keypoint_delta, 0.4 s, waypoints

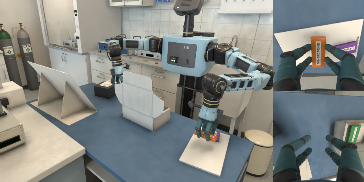R -90 408 1061, 15 98 -14, 73 -21 -66, 34, tips 19 -26 131, 19 25 131, -19 25 131, -19 -25 131. L 291 459 662, 0 100 0, 65 0 76, 29, tips 19 22 130, 19 -23 131, -19 -23 131, -19 22 130. Base. Camera 1407, 0 38 93, 100 -1 0

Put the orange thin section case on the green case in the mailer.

R500500500496501503503499497t500500500i500500500m500501500r500500500 L467475542503501469499501531t500492498i500514496m500513496r500486495 B500500500
